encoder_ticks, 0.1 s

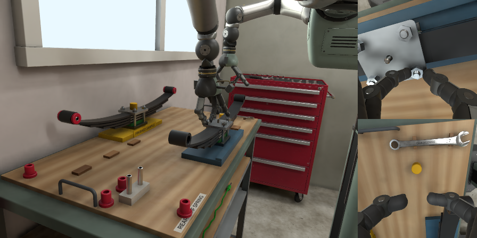R joints 117 54 -125 119 -72 8 -29, 456 -300 188, 0 -1 -100, -100 0 0, 23, tips 0 -21 128, 23 98 133, 0 20 131, -23 102 129. L joints 95 36 -111 121 -69 -2 64, 407 130 114, -6 -7 -100, 33 94 -8, 14, tips 0 16 144, 23 -91 139, 0 -15 146, -23 -91 138. Torso joints 801. Base. Camera 150 967 343, 39 -89 -26, -91 -41 5
3381,2667,627,3399,1225,2134,1715,23,0,-21,128,23,98,133,0,20,131,-23,102,129,3134,2454,782,3422,1267,2029,2776,14,0,16,144,23,-91,139,0,-15,146,-23,-91,138,801,0,0,2048

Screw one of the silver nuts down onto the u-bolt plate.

3375,2666,625,3397,1229,2129,1714,23,0,-22,129,23,102,129,0,20,131,-23,102,130,3147,2444,754,3416,1291,2034,2478,0,0,16,144,23,-94,136,0,-9,144,-23,-88,140,805,0,0,2048
